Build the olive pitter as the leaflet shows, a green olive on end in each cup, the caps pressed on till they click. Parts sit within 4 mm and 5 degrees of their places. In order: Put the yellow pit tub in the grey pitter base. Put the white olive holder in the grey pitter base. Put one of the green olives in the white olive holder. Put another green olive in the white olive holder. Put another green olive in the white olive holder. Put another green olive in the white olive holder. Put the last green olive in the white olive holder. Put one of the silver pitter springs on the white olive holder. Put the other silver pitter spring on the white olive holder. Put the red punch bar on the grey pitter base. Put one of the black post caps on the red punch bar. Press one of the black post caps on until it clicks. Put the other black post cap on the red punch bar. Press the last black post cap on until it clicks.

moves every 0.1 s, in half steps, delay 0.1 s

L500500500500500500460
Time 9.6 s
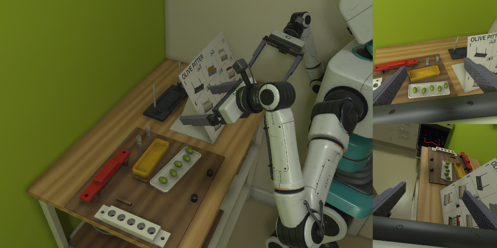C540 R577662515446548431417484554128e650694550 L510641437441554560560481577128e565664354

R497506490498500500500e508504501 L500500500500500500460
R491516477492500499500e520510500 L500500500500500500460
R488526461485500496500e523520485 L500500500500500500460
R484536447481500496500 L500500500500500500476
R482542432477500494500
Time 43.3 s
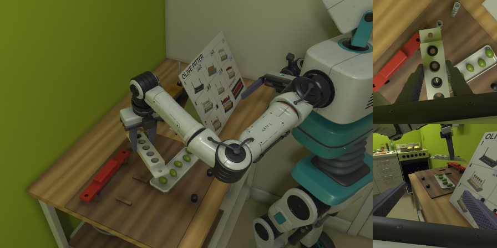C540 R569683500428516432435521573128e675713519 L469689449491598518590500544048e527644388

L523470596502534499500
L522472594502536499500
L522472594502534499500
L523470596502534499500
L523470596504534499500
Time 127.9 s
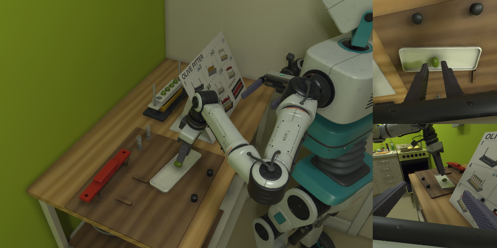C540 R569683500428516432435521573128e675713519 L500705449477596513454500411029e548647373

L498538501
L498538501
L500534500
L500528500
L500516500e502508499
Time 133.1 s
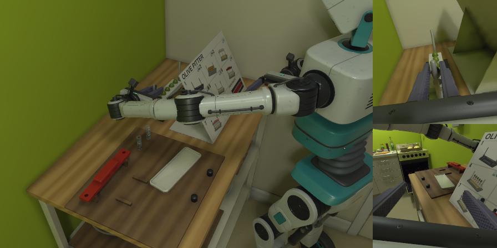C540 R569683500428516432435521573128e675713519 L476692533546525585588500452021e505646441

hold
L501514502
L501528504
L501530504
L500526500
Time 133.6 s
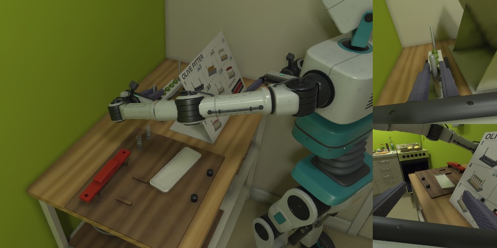C540 R569683500428516432435521573128e675713519 L477696533546526585588500452021e505648442

L500524500
L501520502
L500514500
hold
hold
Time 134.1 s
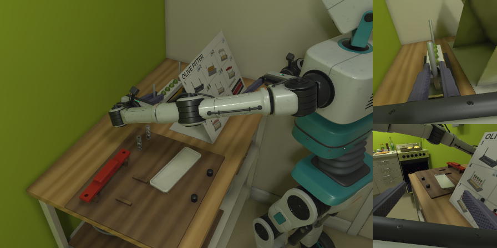C540 R569683500428516432435521573128e675713519 L477700534546525585588500452021e506652445

L500502500499500503508
hold
L499502498500500500500
hold
hold
hold
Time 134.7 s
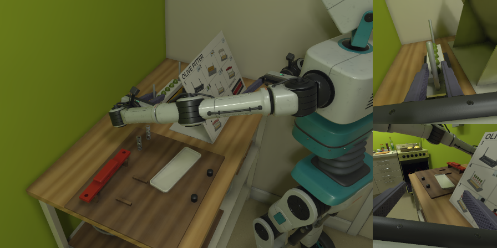C540 R569683500428516432435521573128e675713519 L477701533546525585588501452029e506652445

L500486500
L500462500e494466483
L498430501
L498404501
L499390496497500499500
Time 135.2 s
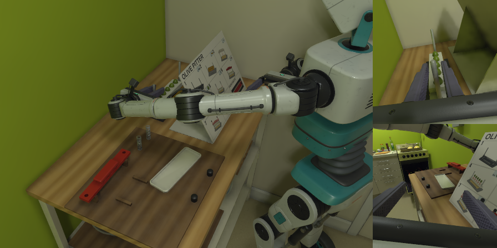C540 R569683500428516432435521573128e675713519 L476690534546526585588501452029e505646441

L499386492494498500500
L498412477483490500500
L494458455467480497500
L488498438456472497500
L486526435452468498500
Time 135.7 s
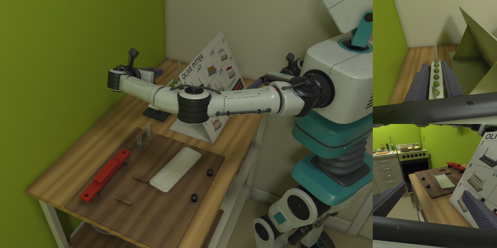C540 R569683500428516432435521573128e675713519 L476669528539538584591494460029e507632424

L488542434454466498500
L488548434457464499500
L486552435458462501500
L486552435460462502500
L486550433461460504500
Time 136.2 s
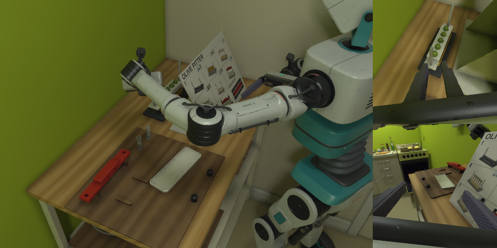C540 R569683500428516432435521573128e675713519 L472679510513571569599484498029e513634407

L485550431464458507500
L486548435469460507500
L487546443472464506500
L490542457479472506500
L494538472487480505500
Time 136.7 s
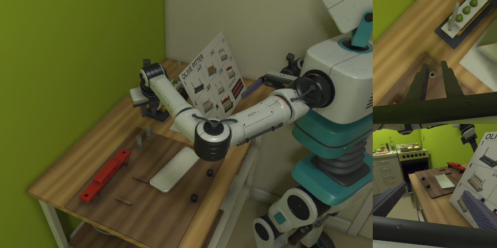C540 R569683500428516432435521573128e675713519 L469693491485590542591496540029e518639399

L498528484493488503500
Le503508501
hold
hold
L500500500
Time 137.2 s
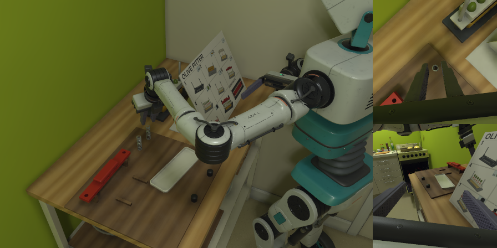C540 R569683500428516432435521573128e675713519 L468698488481591537588500547029e518641398

L500510500
L499528498
L499540498
L499546498
L500544500
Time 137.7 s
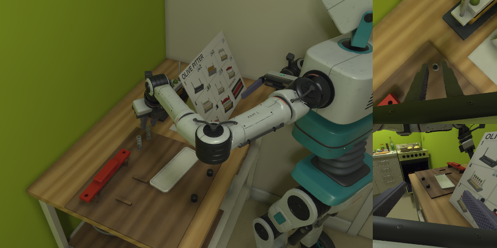C540 R569683500428516432435521573128e675713519 L468704488481591537588500547029e518641398

L500538500
L500526500
L500512500
hold
hold
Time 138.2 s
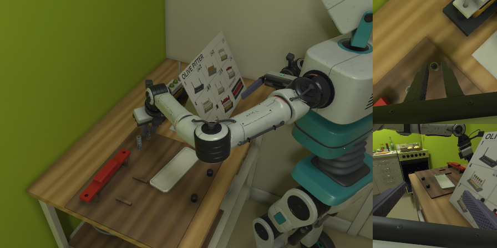C540 R569683500428516432435521573128e675713519 L468712488481591537588500547029e518640399

L500498500500500500483
hold
L500500500
hold
hold
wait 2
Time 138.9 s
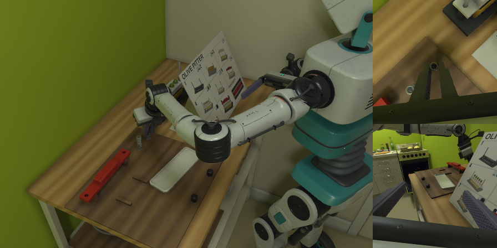C540 R569683500428516432435521573128e675713519 L468712488481591537588500547017e518640399

hold
L500496500500500500494
L500474500
L501448502
L502420499
L501400504
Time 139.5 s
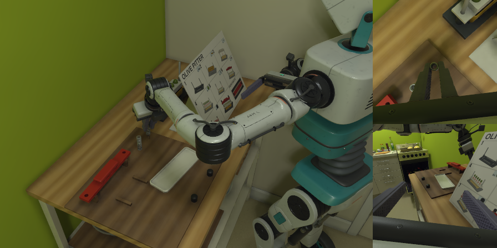C540 R569683500428516432435521573128e675713519 L468704488481591537588500547017e518640398

L508396522497506499500
L517404547497514499500
L526426571497520499500
L531446589497524499500
L534462598498526501500
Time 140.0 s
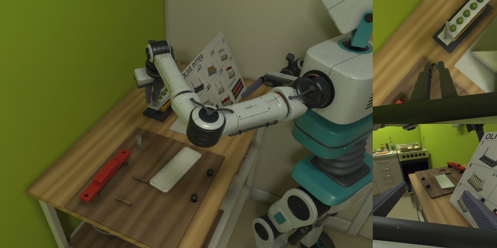C540 R569683500428516432435521573128e675713519 L473679500486592537593500536017e514634406

L538472601500526500500
L538480603502526499500
L538484603502528499500e487462580
L538486601503528501500
L538484601503526501500
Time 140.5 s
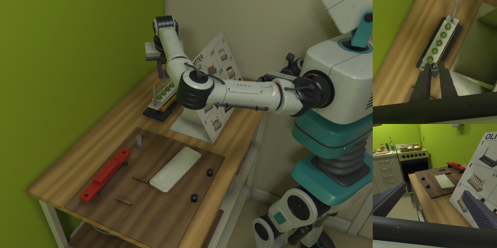C540 R569683500428516432435521573128e675713519 L483672528496592539599499511017e507622428

L538486603503526501500
L536488602503526501500
L532492593503520501500
L529496579503514501500
L523500562502508499500
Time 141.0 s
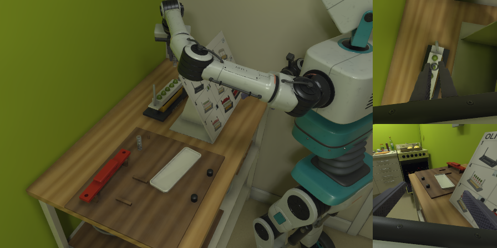C540 R569683500428516432435521573128e675713519 L493669555505592540599500488017e508617454

L514502544502504499500
L506502523
hold
hold
hold
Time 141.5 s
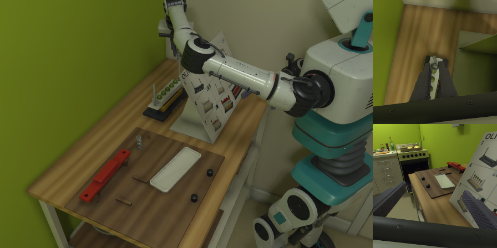C540 R569683500428516432435521573128e675713519 L496670563506591540599500485017e510617464

L503500520
L505500541
L505508537
L503514520
L501518508
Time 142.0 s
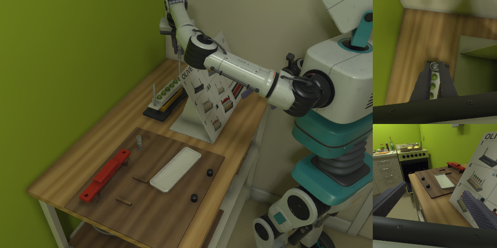C540 R569683500428516432435521573128e675713519 L497670570506591540599500485017e512617470

L499522503e499502498
L500528500
L500532500
L500550500
L498566501
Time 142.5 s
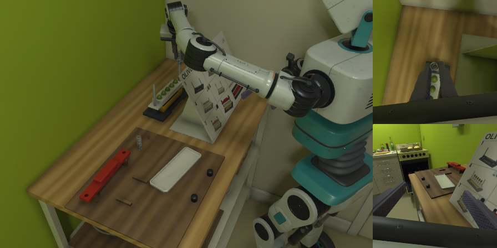C540 R569683500428516432435521573128e675713519 L497679571506591540599500485017e512619471

L500572500
L500572500
L500562500
L500546500
L500524500
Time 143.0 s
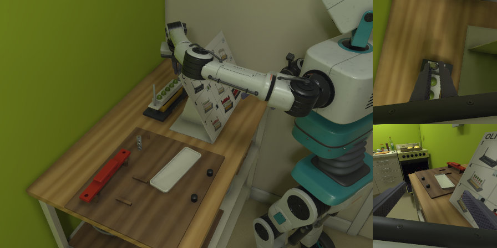C540 R569683500428516432435521573128e675713519 L497697571506591540599500485017e511628471

hold
hold
L500500500500500500512
hold
hold
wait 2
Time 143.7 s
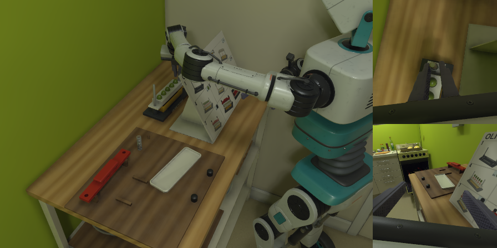C540 R569683500428516432435521573128e675713519 L497699571506591541599500485029e510629471

hold
L500496500
L500476500
L499452498
L496430484500496500500
L491418469497492499500
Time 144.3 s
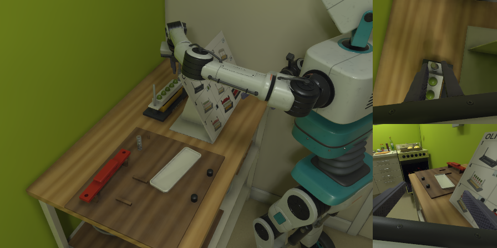C540 R569683500428516432435521573128e675713519 L497694571506591541599500485029e510627470

L480422448497486499500e493456453
L474438431495480498500
L469456416495476498500
L466470408495474498500
L464480404495472498500
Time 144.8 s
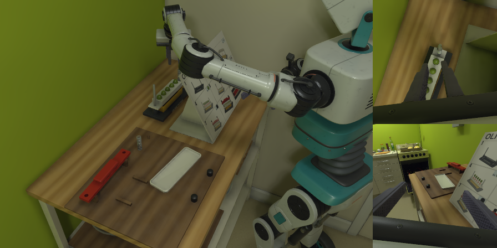C540 R569683500428516432435521573128e675713519 L491675555501592539600499501029e508617456

L464482404495472498500
L464486404495474498500
L464490404496474500500
L464494404496472500500
L464498404496472500500
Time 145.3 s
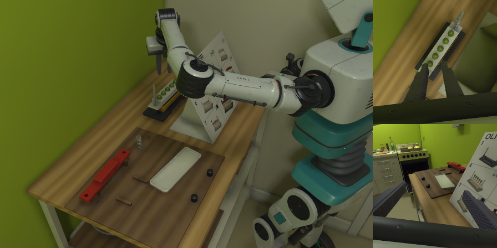C540 R569683500428516432435521573128e675713519 L481670528492593535596498527029e507619433

L464504404496472500500
L464508404497472499500
L464516404498472501500
L465524406498472501500
L466530408498472501500
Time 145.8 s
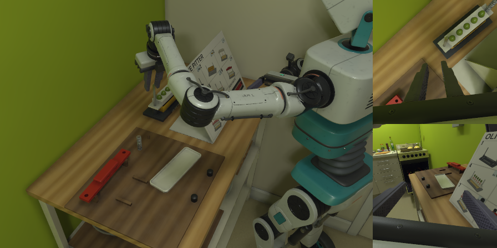C540 R569683500428516432435521573128e675713519 L471672501484594530585499552029e510627414

L467536410498474501500
L470550415498476501500
L473564427501480502500
L481570449501486502500
L489570470500490500500e518526480
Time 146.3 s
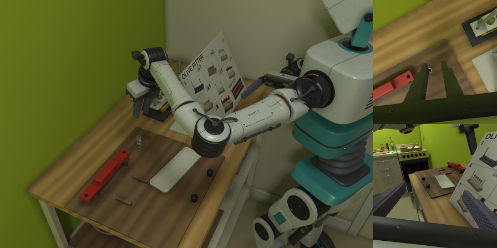C540 R569683500428516432435521573128e675713519 L462684478476594525571499571029e518638399

L495558487
L499542496
L501524497498500501500
hold
hold
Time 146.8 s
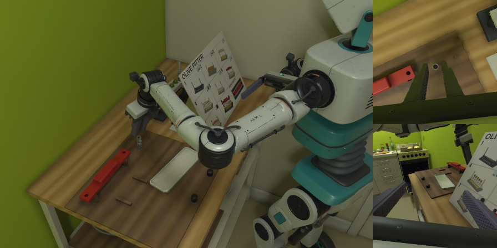C540 R569683500428516432435521573128e675713519 L461698473475594523567500574029e520642396

hold
L500518500
L500536500
L500544500
L500544500
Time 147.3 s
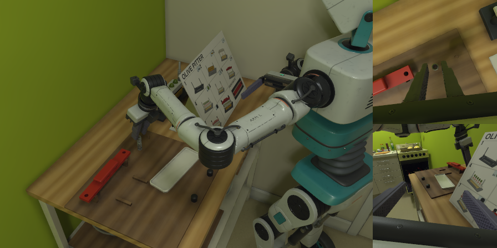C540 R569683500428516432435521573128e675713519 L461703473475594523567500574029e520642396

L500540500
L500532500
L500518500
L500506500
hold
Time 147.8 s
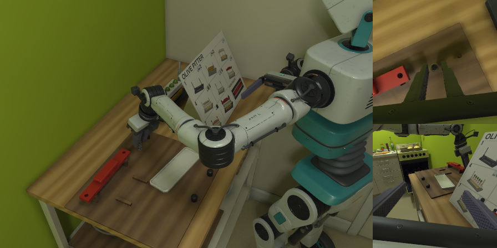C540 R569683500428516432435521573128e675713519 L461712473475594523567500574029e520642396

hold
L500500500500500500483
hold
hold
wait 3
L501486502
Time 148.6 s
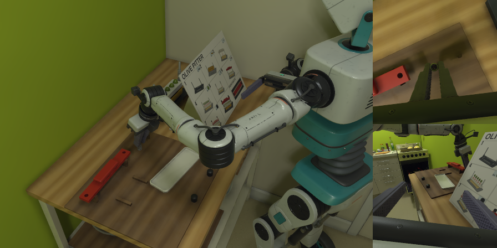C540 R569683500428516432435521573128e675713519 L461712473475594523567500574016e520642396

L503464501500500500495
L507442512
L512426532500498500500
L518420555500496500500
L525424574
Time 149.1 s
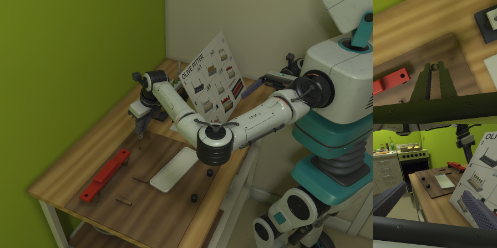C540 R569683500428516432435521573128e675713519 L463698478474594523566500575016e519640397

L530428585500496500500
L530430587
L532434586500496500500
L532436586e479440574
L529444583502498499500e485444569
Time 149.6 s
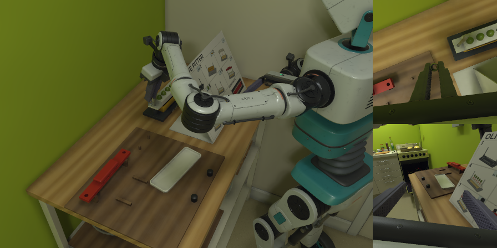C540 R569683500428516432435521573128e675713519 L471678502474594522564500577016e510629414

L526456576502498499500
L524476564500498500500
L517490551
L512498532
L505498513502500499500
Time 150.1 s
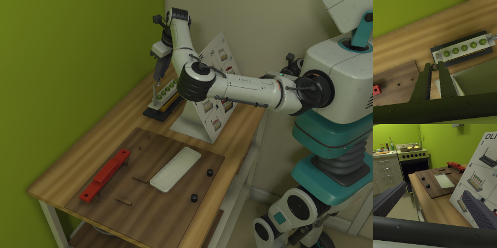C540 R569683500428516432435521573128e675713519 L478670519473594521562500578016e508617431

hold
hold
hold
L483502513
L469504524
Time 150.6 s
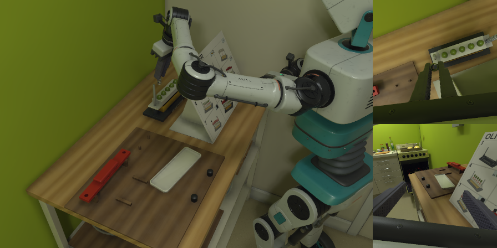C540 R569683500428516432435521573128e675713519 L478670520473594522562500578016e508617432

L470508524501500502500
L480512516
L491518505
L498522501
L500526500
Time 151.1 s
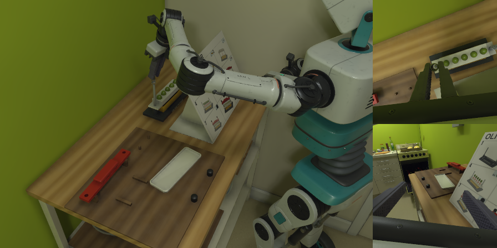C540 R569683500428516432435521573128e675713519 L472673525473594522562500578016e507617437

L500534500
L500550500
L500564500e497514499
L500574500e497514499
L500572500
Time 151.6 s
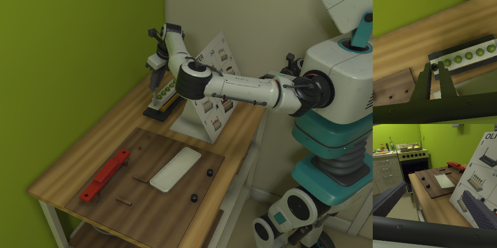C540 R569683500428516432435521573128e675713519 L472687525473594522562500578016e506621437

L500562500
L500546500
L502524499
L502508499
L500500500
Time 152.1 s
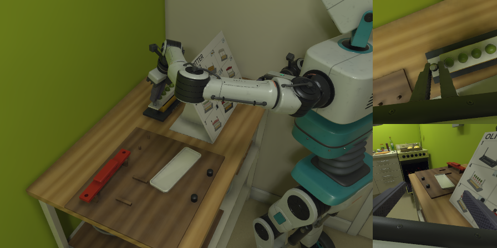C540 R569683500428516432435521573128e675713519 L472699525473594522562500578016e506625437

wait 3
L500500500500500500534
hold
L500500500
hold
hold
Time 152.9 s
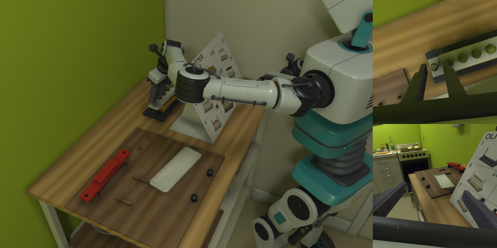C540 R569683500428516432435521573128e675713519 L472699525473594522562500578046e506625437

hold
L500486500
L500462500
L500436500
L500412500
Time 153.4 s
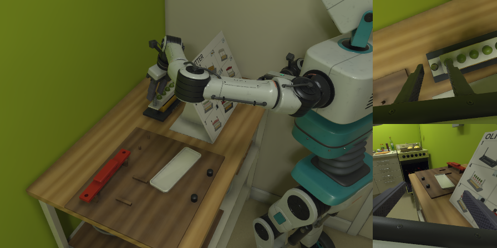C540 R569683500428516432435521573128e675713519 L472694525473594522562500578050e506624437

L497400493499496498500
L492402478499488496500e509466495
L484426457498476494500
L476460436498464490500
L471492423498458488500
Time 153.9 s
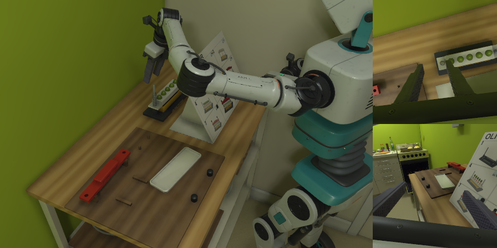C540 R569683500428516432435521573128e675713519 L470671520473594519555498584050e508617435

L470510419497454491500
L470518419497454493500
L471524421497456493500
L471528421495456493500
L471528421494454496500
